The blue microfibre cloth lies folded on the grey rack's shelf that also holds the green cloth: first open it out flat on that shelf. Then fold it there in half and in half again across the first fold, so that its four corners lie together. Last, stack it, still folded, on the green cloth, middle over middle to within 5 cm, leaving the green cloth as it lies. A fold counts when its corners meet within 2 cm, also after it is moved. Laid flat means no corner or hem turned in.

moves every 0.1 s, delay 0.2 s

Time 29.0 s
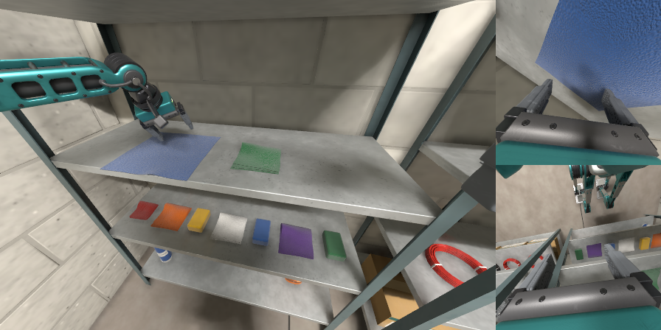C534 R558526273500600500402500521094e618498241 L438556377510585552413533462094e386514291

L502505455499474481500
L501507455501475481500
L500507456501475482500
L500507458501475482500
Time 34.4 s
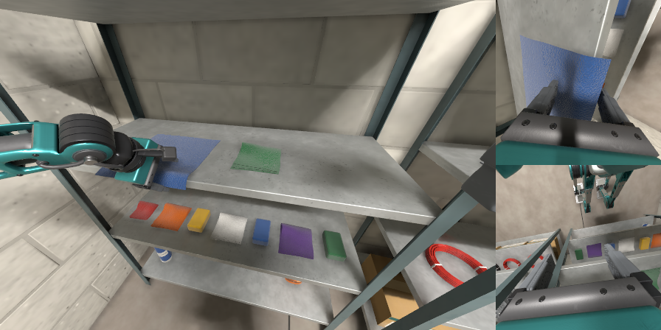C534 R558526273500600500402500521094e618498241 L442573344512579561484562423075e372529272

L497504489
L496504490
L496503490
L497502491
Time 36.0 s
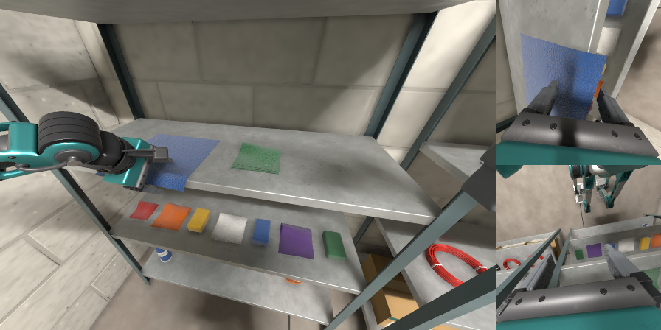C534 R558526273500600500402500521094e618498241 L440571340512579561484562423075e371530268

L500501500511500498500
L500501499513500497500
L500501499513500497500
L500500500508500498500
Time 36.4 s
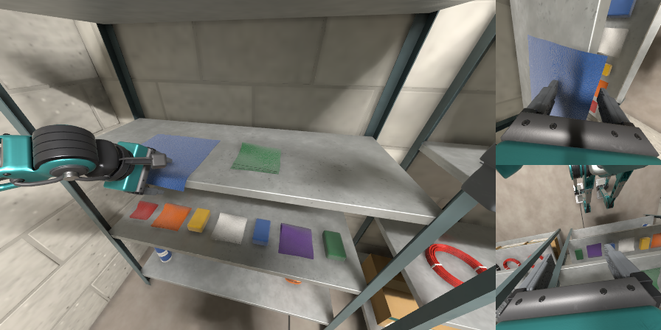C534 R558526273500600500402500521094e618498241 L440571340514569571486572432075e369533263

hold
hold
L500500500500500500460
L500500500500500500460
L500500500500500500460
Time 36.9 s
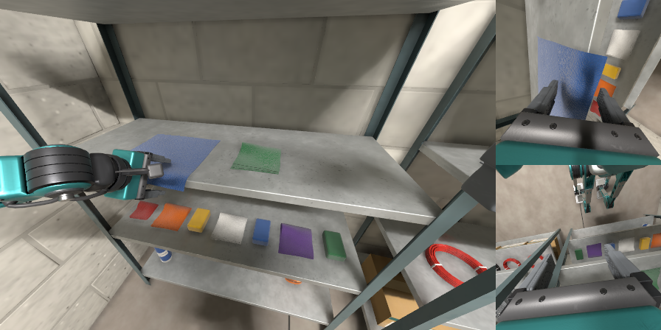C534 R558526273500600500402500521094e618498241 L440571340515564575487577437075e369534260

L500500500500500500460
L500500500500500500460
L500500500500500500460
L500500500500500500462
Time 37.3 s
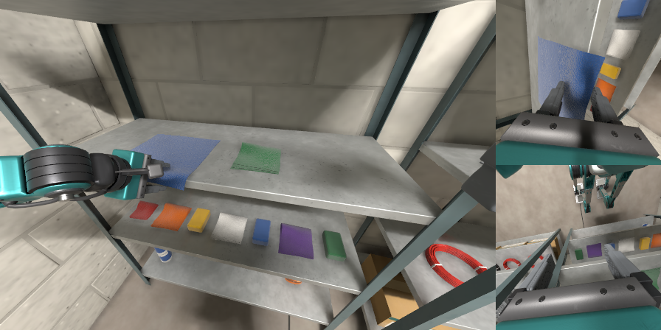C534 R558526273500600500402500521094e618498241 L440571340515564575487577437047e369534260

hold
hold
hold
hold
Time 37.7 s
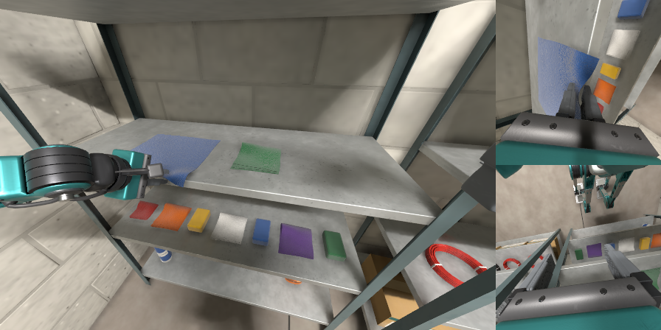C534 R558526273500600500402500521094e618498241 L440571340515564575487577438007e369534260

hold
L500503499498500500500
L500498497495500501500
L501492495491500502500
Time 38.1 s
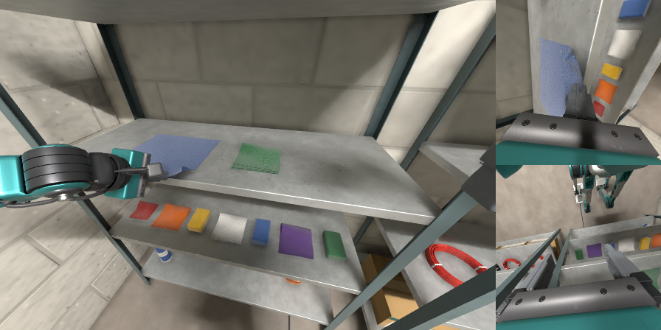C534 R558526273500600500402500521094e618499241 L440570340516563576487577438002e369534260

L503482493488500503500
L504475491484500503500
L507469492483500504500
L510466494483500504500e515472533
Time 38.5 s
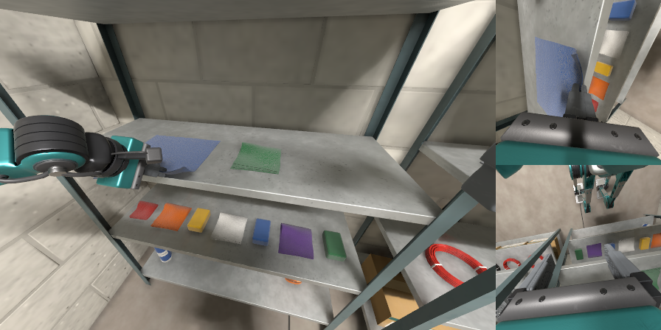C534 R558526273500600500402500521094e618498241 L441565338513574566485567427002e370532264

L512465500483500504500e519467534
L512466508484500504500e523467534
L512474519487501503500e525472531
L512482529491502502500
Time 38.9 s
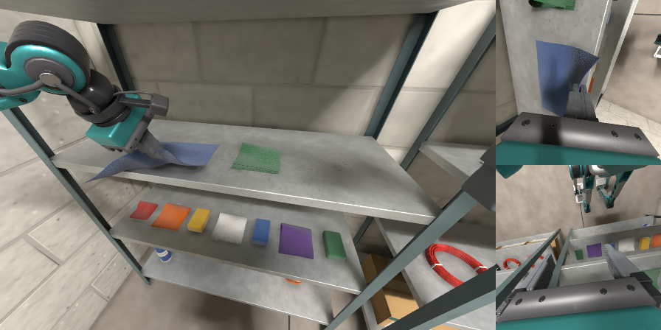C534 R558526273500600500402500521094e618498241 L445550337509589545482545413002e376521277

L510491535496507504500
L509497538500513505500
L508502537502515505500
L508505535502513505500
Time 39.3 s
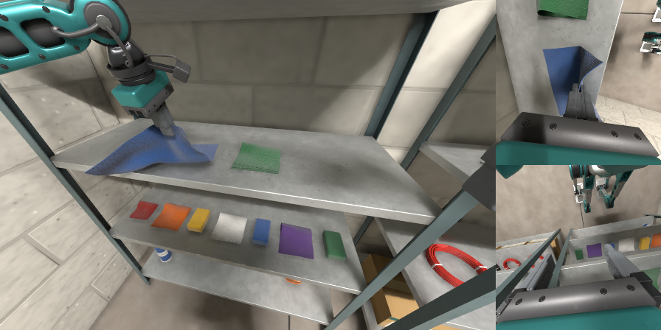C534 R558526273500600500402500521094e618498241 L450543350506594533472533410002e387511290

L508508532501508503500
L508510530500502501500
L508512528499495498500
L508514525498488496500e518499513
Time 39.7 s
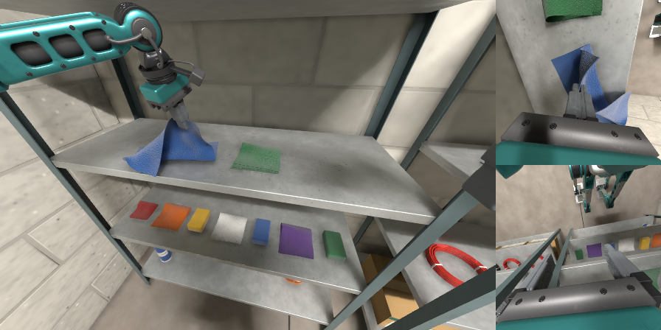C534 R558526273500600500402500521094e618498241 L454546366506594533457532416002e397510300

L508516522498486496500
L507516521498487496500
L505518519499488496500
L503520516500488496500
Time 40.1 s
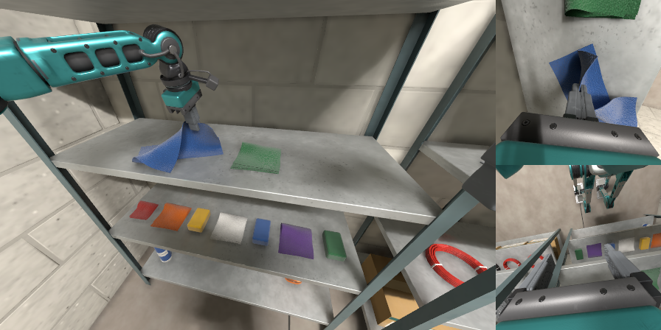C534 R558526273500600500402500521094e618498241 L457552377506595530475531408002e405510306

L502519514499485495500
L502517513499482494500
L501516511499479493500
L500514510499477493500
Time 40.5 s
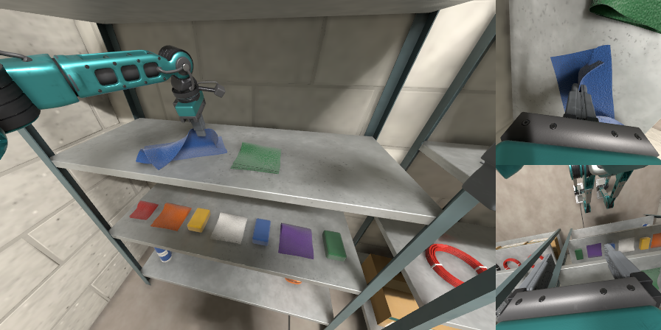C534 R558526273500600500402500521094e618498241 L459561383506595530499530405002e409514309

L499511507499480494500
L499508505499485495500
L499504503499492497500
hold
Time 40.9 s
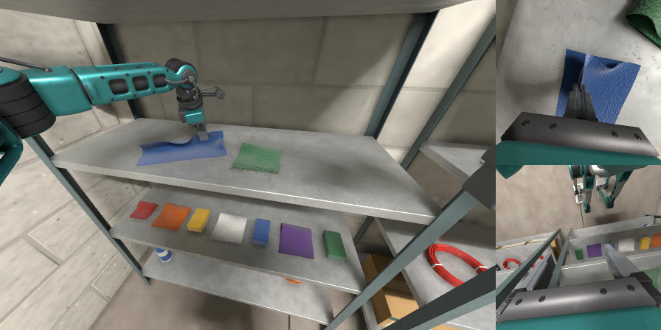C534 R558526273500600500402500521094e618498241 L458566387506595531528528408002e411516311

hold
hold
hold
hold
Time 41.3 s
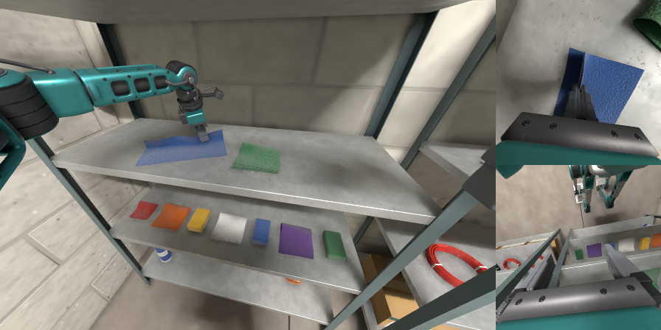C534 R558526273500600500402500521094e618498241 L458566387506595530532527409002e411517311

hold
hold
hold
hold
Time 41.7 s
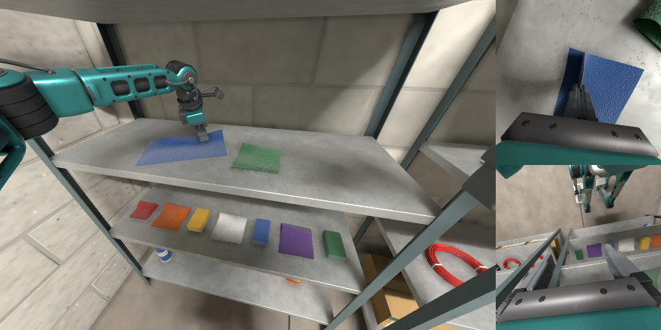C534 R558526273500600500402500521094e618498241 L458566387506595530532527409002e411517311

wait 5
L500500500500500500520
hold
hold
hold
hold
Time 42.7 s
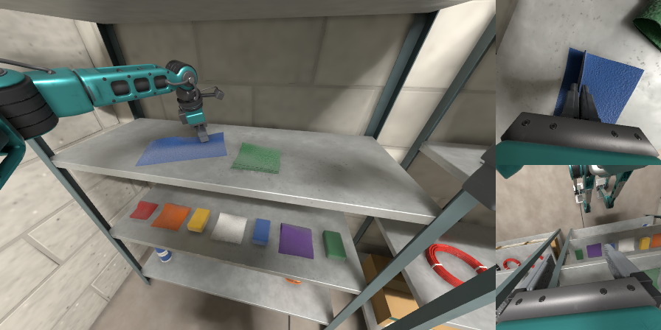C534 R558526273500600500402500521094e618498241 L458566387506595530532527409016e411517311

hold
hold
L500500503501501501500
L499499507502503501500
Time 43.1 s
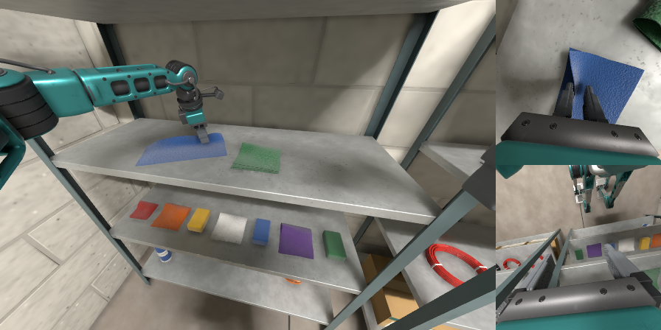C534 R558526273500600500402500521094e618498241 L458566387506595530532527409022e411517311

L499497511502505501500
L498494514503506501500
L498487513504505501500
L498480509504505501500
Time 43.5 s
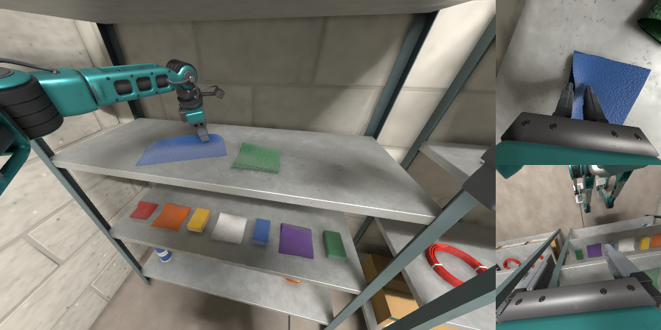C534 R558526273500600500402500521094e618498241 L458565391507594532526530408022e413517312

L499479506503504501500
L500484504502503501500
L500491502
L499497501
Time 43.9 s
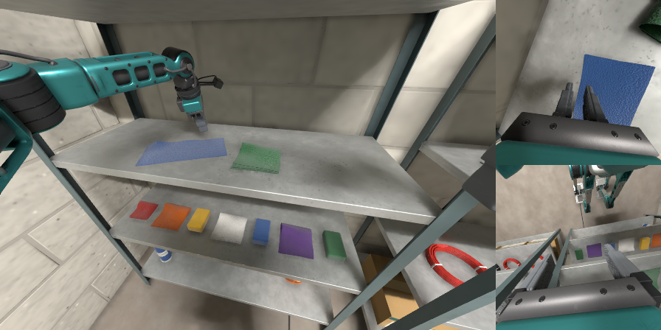C534 R558526273500600500402500521094e618498241 L457557395508593537519535408022e415514312

hold
hold
L497501497499506502540
L493502494498514504540
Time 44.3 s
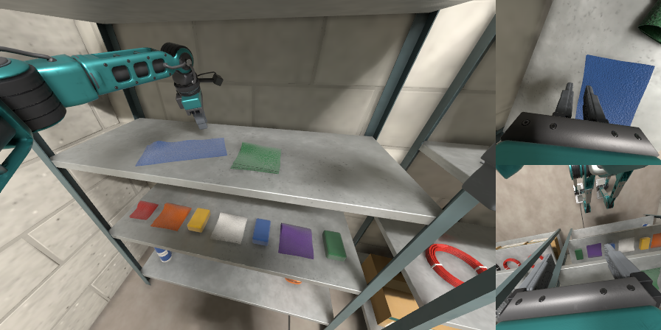C534 R558526273500600500402500521094e618498241 L457556395508593537519535408022e415514312

L488504490497521505540
L485505488496527507540
L484505487495529508540
L484505486495530508540
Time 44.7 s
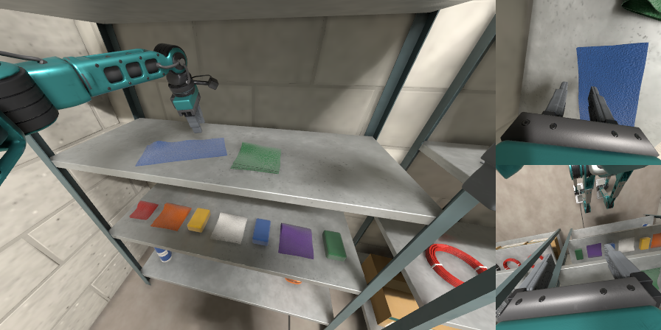C534 R558526273500600500402500521094e618498241 L453557392510594532494532406045e412515311

L484505486495530507535e492498495
L484505486495530507500e494499497
L483505487496529508500e494501497
L482505487496529508500
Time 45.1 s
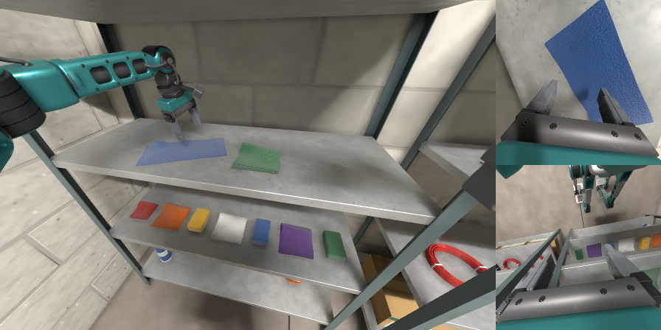C534 R558526273500600500402500521094e618498241 L445560385510598518444521420085e408516309

L483504487495530508500
L483504487495530508500
L483506488496528507500
L484507489496525506500
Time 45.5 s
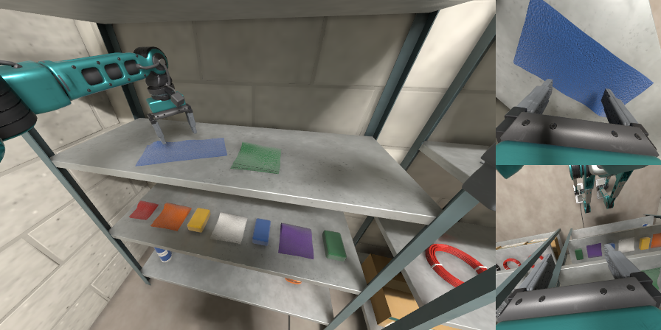C534 R558526273500600500402500521094e618498241 L438561380505599509415509448093e406516308

L490509492496517504500
L496512495497508502500
L499514497
L500514498499500500500
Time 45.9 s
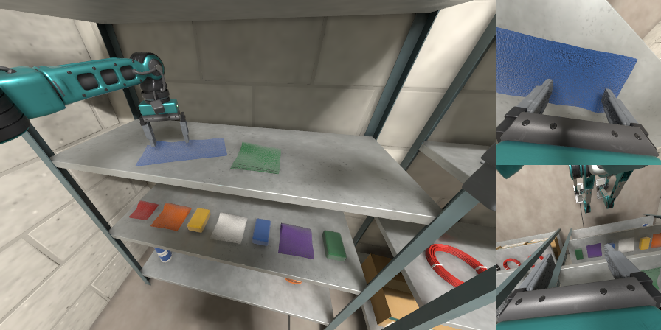C534 R558526273500600500402500521094e618498241 L433565375500600503403500476093e403517307

L501512499498500500500
L501510499
L500505496500495500500
L500501493500489500500
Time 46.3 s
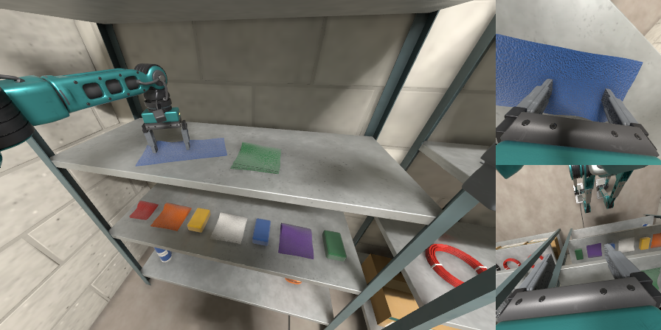C534 R558526273500600500402500521094e618498241 L433571374499600500403499478093e403520307

L501502488500480500500
L501502484500473499500
L501501482500470499500
L501502483500468500500e489498492
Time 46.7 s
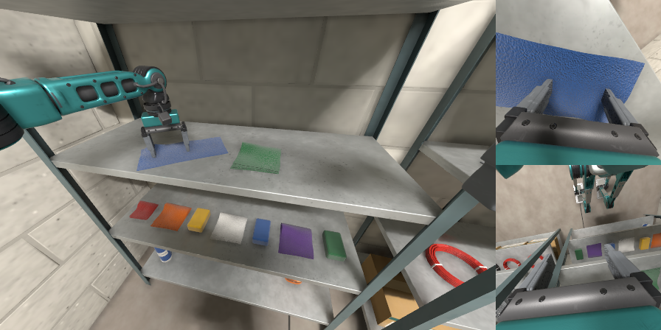C534 R558526273500600500402500521094e618498241 L433571371499600501410500457093e400520306

L501502485500468500500e490495491
L501502486500468499500e491497492
L500502489500468499500e493502495
L500502492500469499500e494501495
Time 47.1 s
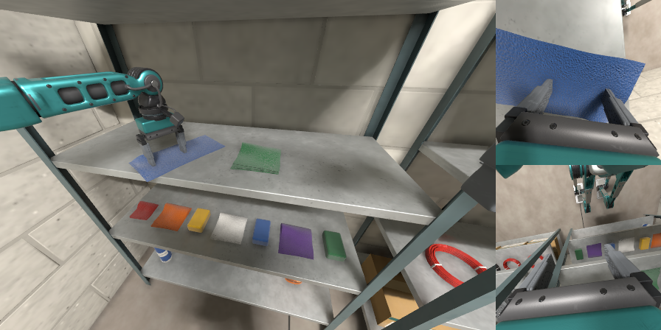C534 R558526273500600500402500521094e618498241 L434571364499600501440500420093e395519302

L501502494500471499500
L501502495500475499500
L500501497500485500500
L500499498500493500500
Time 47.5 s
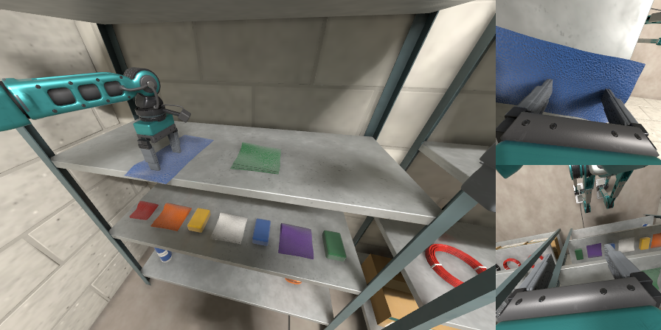C534 R558526273500600500402500521094e618499241 L434571360500600500484500401093e393519299

L500493498501499499500
L499486495503501499500
L498485485508503499500
L496489474513504498500
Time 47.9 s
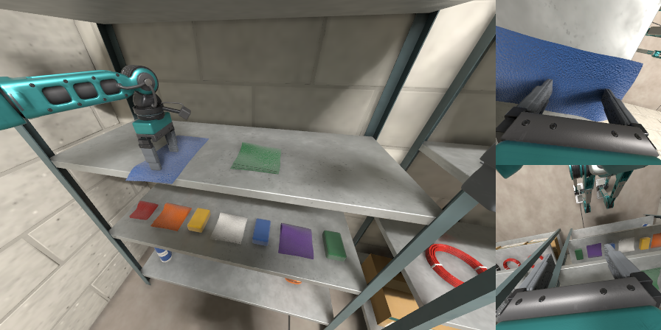C534 R558526273500600500402500521094e618498241 L434569359500600501489501401093e392519299

L495493466515504497500
L495495465517504497500
L496500471520504497500
L497506479521503496500
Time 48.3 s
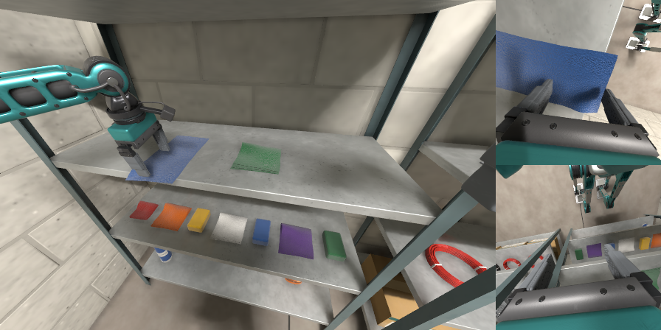C534 R558526273500600500402500521094e618498241 L432565345504597525483525405093e377523281

L500512491522502495500
L502516501521501495500
L502512505514500497500
L501506505507500498500
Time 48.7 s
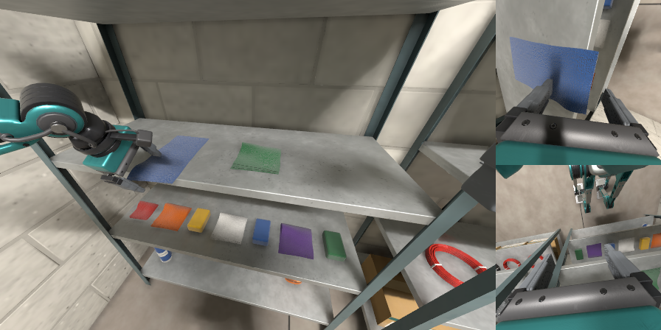C534 R558526273500600500402500521094e618498241 L431569340511583555483556419093e369532263

L501503503
L500501501501500500500
L500500500
hold
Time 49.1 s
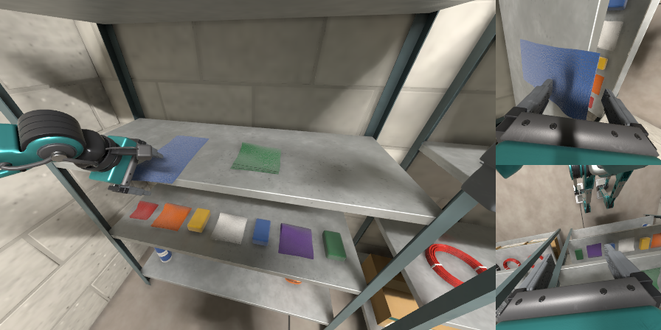C534 R558526273500600500402500521094e618498241 L432571342513579560484562423093e369533261

L500500500499500500460
L500500500499500500460
L500500500500500500460
L500500500500500500460
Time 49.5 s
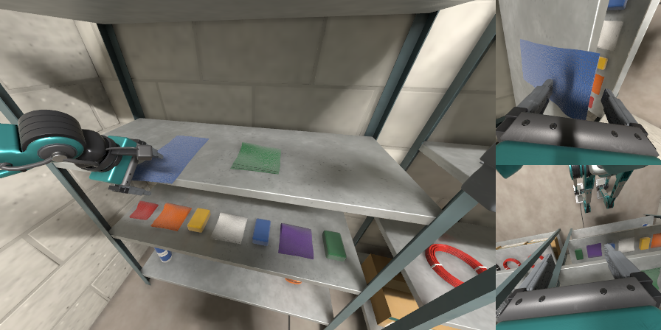C534 R558526273500600500402500521094e618498241 L432571342512579560484562423088e369533261

L500500500500500500460
L500500500500500500460
L500500500500500500460
L500500500500500500460
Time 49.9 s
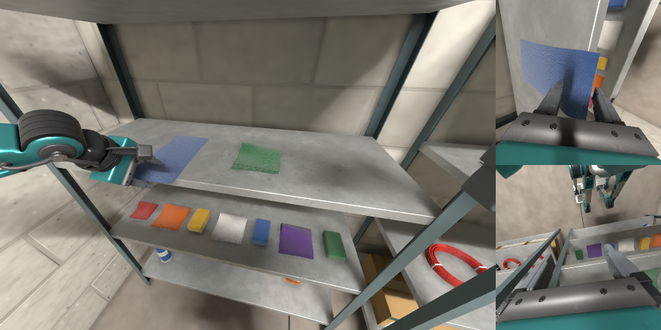C534 R558526273500600500402500521094e618498241 L432571342512579560484562423047e369533261

L500500500500500500462
hold
hold
hold
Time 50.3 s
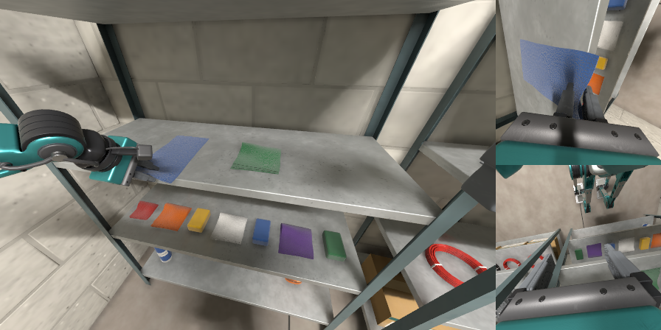C534 R558526273500600500402500521094e618498241 L432571342512579560484562423016e369533261

hold
hold
L499505498
L498501496
L498494493497499501500
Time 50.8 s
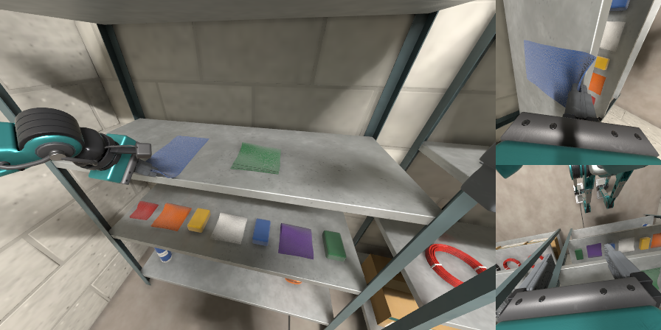C534 R558526273500600500402500521094e618499241 L432569342513578562484563424003e369533261

L498484490496498501500
L498475488495498501500
L498470488492498502500
L498467491488499502500
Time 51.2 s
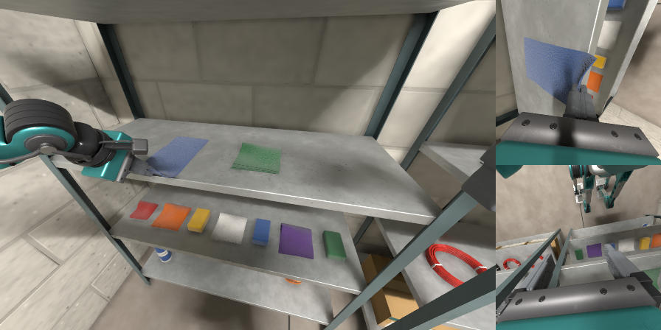C534 R558526273500600500402500521094e618498241 L431566339511580559485560422003e369533261

L500467501485500503500
L503470511485500503500e516472536
L505478522487500503500e518473535
L505486528490500502500
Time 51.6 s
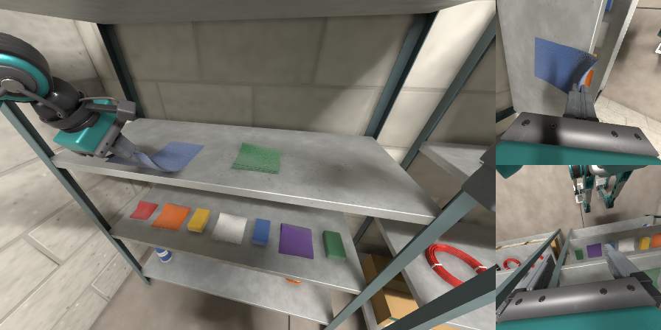C534 R558526273500600500402500521094e618498241 L431552336508589545484546412003e371527269

L505494526494500501500
L503497519497500501500
L501499510
hold
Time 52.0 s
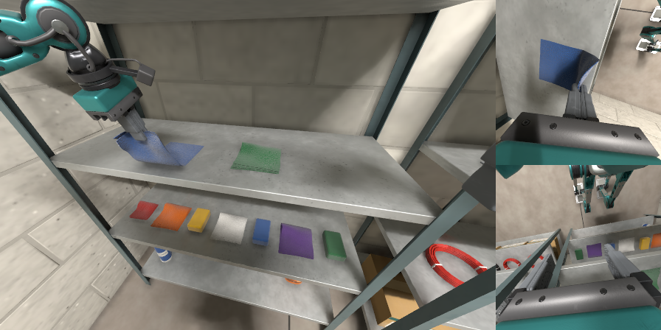C534 R558526273500600500402500521094e618498241 L433544347505595529483530406003e380517284

L500500500
hold
hold
L500500500
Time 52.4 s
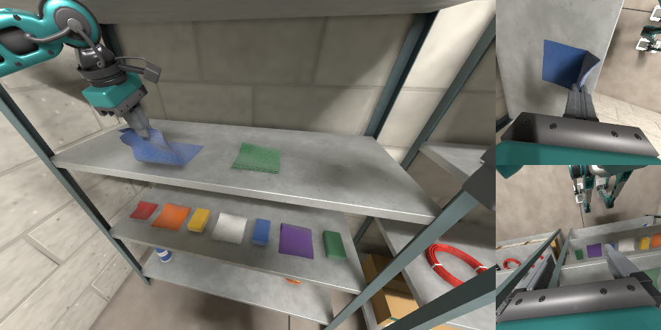C534 R558526273500600500402500521094e618498241 L433544349505596529483529406003e381517285

hold
hold
hold
hold
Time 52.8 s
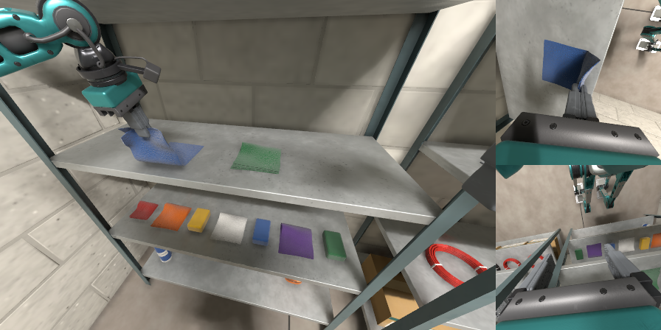C534 R558526273500600500402500521094e618498241 L433544349505596529483529406003e381517285

hold
hold
hold
hold
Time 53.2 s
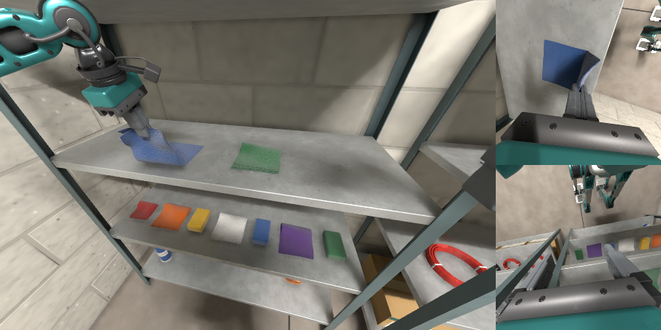C534 R558526273500600500402500521094e618498241 L433544349505596529483529406003e381517285

L502500508500501500500
L504499516500502500500
L506500524498502500500
L507502529497502500500
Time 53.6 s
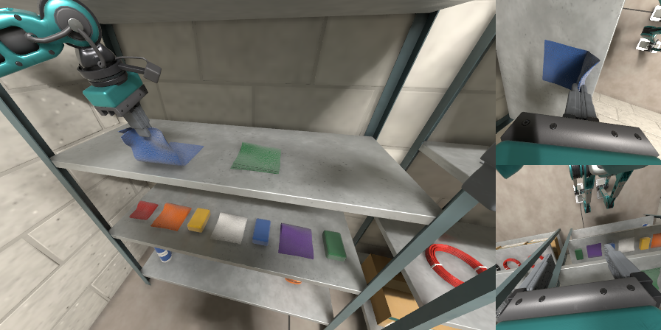C534 R558526273500600500402500521094e618498241 L433544350505596529482530406003e381516286

L507506529496502501500
L507508528495501502500
L506511525493500502500
L506514522493500502500e525495520
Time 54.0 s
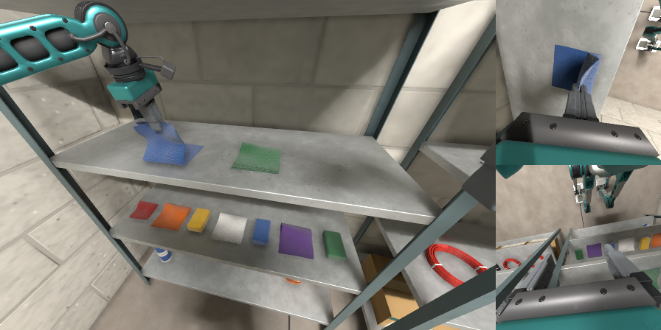C534 R558526273500600500402500521094e618498241 L436545362505597524479525405003e389514294

L506516520493500502500
L507516518493500502500
L507517516493502502500
L506517514493503502500
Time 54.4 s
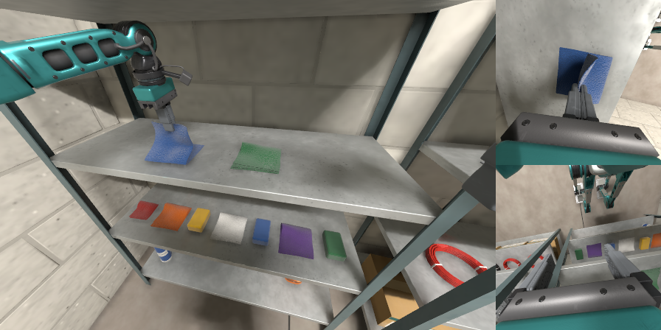C534 R558526273500600500402500521094e618498241 L439551372502599513479513403003e400512304

L505517512494503501500
L505517511496504501500
L504516509498504501500
L503514508499504501500
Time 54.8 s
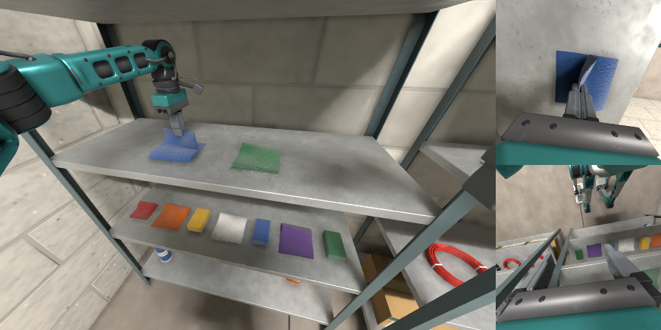C534 R558526273500600500402500521094e618498241 L442559379500600502475502403003e412515311

L502510506500503500500
L502508503500502500500
L501504501
L500501501
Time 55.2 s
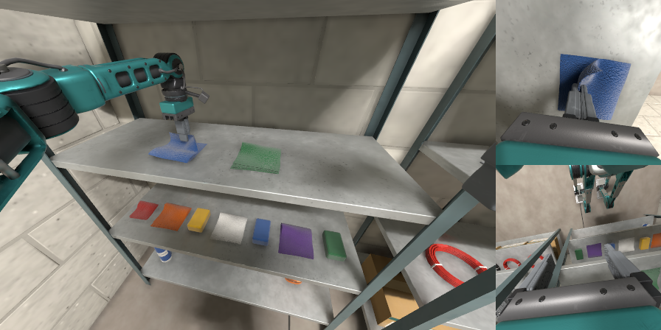C534 R558526273500600500402500521094e618498241 L443565382500600500469500405003e417518314

hold
hold
hold
L500500500500500500519
hold
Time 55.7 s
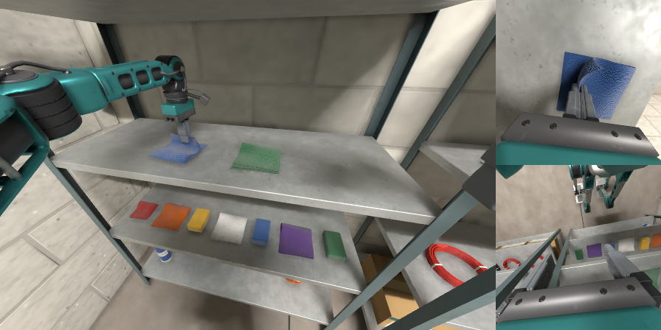C534 R558526273500600500402500521094e618498241 L443566383500600500469500405003e418518314

hold
hold
hold
hold
